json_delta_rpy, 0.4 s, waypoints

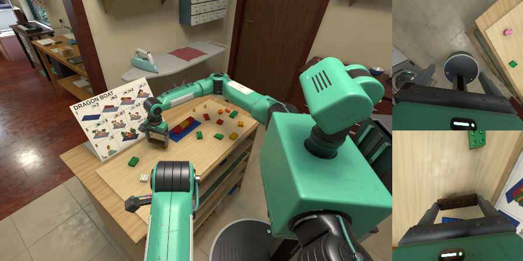R 607 -333 66, 0 0 -100, 97 -25 0, 95. L 412 177 253, 0 0 -100, 10 -99 0, 110. Base. Camera 354 414 792, 6 -76 -65, -99 -10 3

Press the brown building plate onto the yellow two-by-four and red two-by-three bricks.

{"right": {"position": {"x": -84.3, "y": -134.1, "z": 23.5}, "rotation": {"roll": 0.2, "pitch": 0.1, "yaw": -12.6}, "grip": 0.77}, "left": {"position": {"x": 0.1, "y": -0.4, "z": -0.3}}, "base": {"forward": 0.0, "left": 0.1, "turn_left": 0.0}}
